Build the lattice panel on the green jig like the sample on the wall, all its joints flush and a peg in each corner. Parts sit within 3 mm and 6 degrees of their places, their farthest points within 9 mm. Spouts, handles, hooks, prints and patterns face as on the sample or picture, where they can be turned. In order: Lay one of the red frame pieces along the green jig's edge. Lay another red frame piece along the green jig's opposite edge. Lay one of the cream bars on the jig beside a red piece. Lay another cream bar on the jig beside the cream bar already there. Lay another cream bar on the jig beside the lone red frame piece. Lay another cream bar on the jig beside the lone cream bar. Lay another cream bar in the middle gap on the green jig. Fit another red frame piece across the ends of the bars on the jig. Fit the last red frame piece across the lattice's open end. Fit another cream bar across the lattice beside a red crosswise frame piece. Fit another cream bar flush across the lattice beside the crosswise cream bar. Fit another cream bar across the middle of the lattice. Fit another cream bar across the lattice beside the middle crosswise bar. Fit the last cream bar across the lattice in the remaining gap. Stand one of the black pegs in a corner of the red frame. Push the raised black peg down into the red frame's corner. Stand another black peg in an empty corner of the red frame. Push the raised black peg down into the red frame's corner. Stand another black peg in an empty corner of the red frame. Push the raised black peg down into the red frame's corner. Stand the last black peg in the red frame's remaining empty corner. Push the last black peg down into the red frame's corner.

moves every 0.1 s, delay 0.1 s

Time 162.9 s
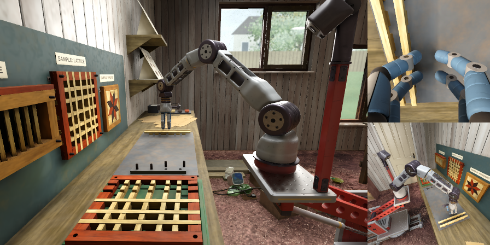C513 R475581570501600499499499400018t519483647i518517646m482517647r482482647e535475508

R500502521
R499508509
R499515503
R499513500
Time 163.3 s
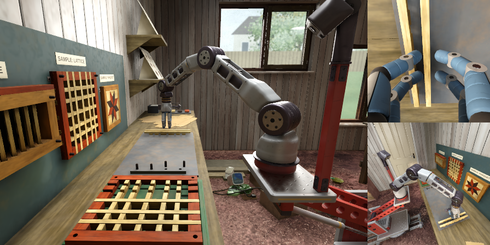C513 R475583578501600499499499400018t519483647i518517646m482517647r482482647e534482514

hold
R500500500
hold
R500501500
R500505500
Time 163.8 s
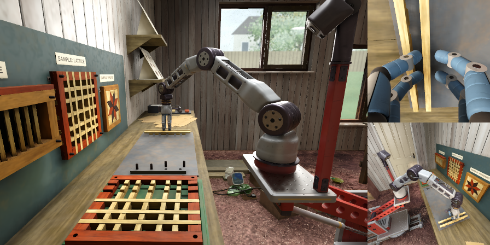C513 R475585578501600499499499400018t519483647i518517646m482517647r482482647e533483515

R500510500
R501513500
R501513500
R500508498
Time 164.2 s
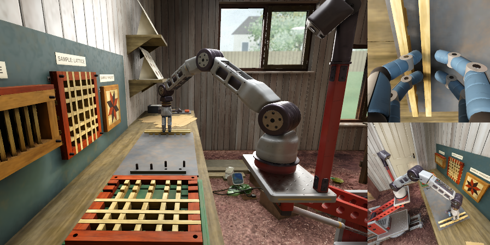C513 R475589578501600499499499400018t519483647i518517646m482517647r482482647e533484515

R500504497
R500501498
R500502500
R500502501
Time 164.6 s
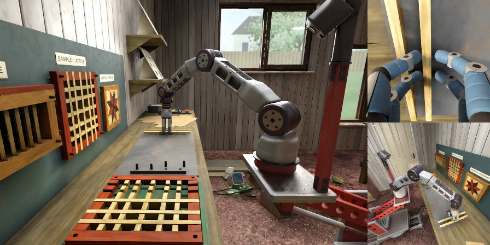C513 R475591577501600500499500400018t519483647i518517646m482517647r482482647e532485515

hold
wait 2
Rt500502500i500499501m500498500r500502500
R500499501t500506500i500496501m500495500r500505500
Ri500495500m500495500r500505500
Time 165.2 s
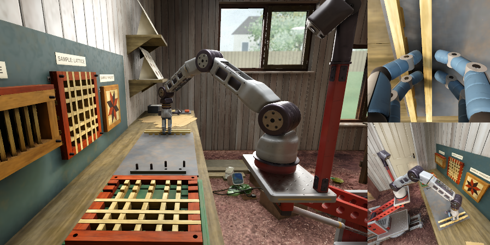C513 R475591577501600499499500400017t519484647i518517647m482517647r482483647e532485516

R500500501t500506500i500494500m500494500r500505500
R500499501t500501500i500499500m500499500r500505500
R500496501t500504498i500494498m500495498r500505498
R500487500t500507496i500489495m500489495r500510495
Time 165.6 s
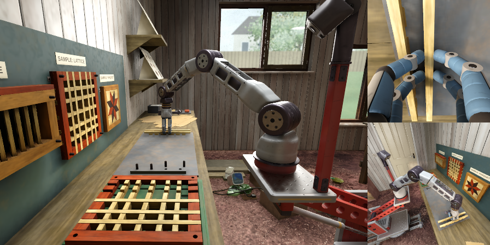C513 R475591578501600499499499400011t519487648i518515648m482514648r482487647e532485516

R500477499t500510495i500485493m500484493r500513494
R500472494m500485494
R500474487m500486494
R500482473
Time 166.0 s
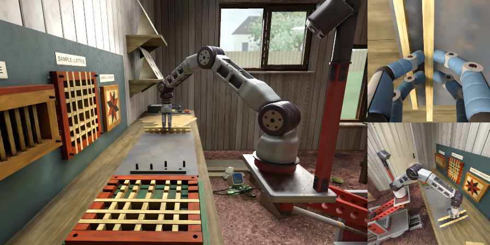C513 R475582576501600500499500400008t519489646i518513646m482513647r482488646e534481514

R500493461
R500499450
R500501445
R500500441
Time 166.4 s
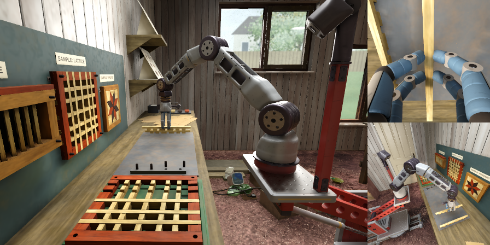C513 R475579560501600500499500400008t519489646i518513646m482512646r482488646e535472505

R500500441
R500500441
R501500441
R501500441
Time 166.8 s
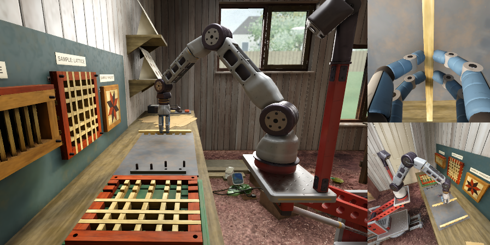C513 R475579536501600500499500400008t519489646i518513646m482512646r482488646e537463492

R500500441
R500500441
R500500440499500500500
R500500441
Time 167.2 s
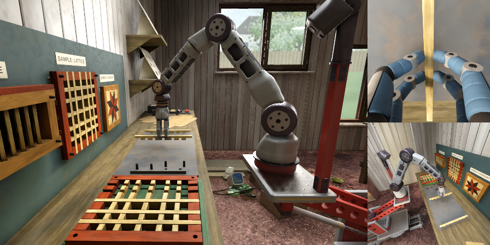C513 R474579512501600500499500400008t519489646i518513646m482512646r482488646e539456480

R500500441
R500500441
R500500441
R500500441
